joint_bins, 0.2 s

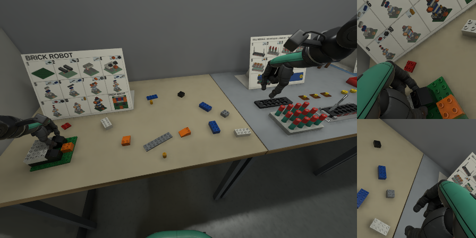R joints 95 79 -74 117 77 -73 33, 488 -307 242, 0 -1 -100, 100 10 0, 15, tips 15 25 125, 15 68 125, 6 44 75, -10 40 67, -22 39 60. L joints 62 92 -76 106 61 -42 43, 467 474 44, -1 0 -100, -97 -25 1, 14, tips 15 -27 124, 15 -67 125, 7 -45 63, -10 -43 56, -22 -42 51. Torso joints 278. Base. Head -2 40. Camera 124 -3 485, 71 -3 -71, -4 -100 0

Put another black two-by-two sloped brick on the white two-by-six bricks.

128 128 128 128 128 128 128 42 128 128 128 128 128 128 128 128 128 128 128 128 128 128 128 127 126 127 127 126 130 130 1 128 127 128 128 129 128 128 128 128 128 128 128 128 128 128 128 128 128 128 128 128
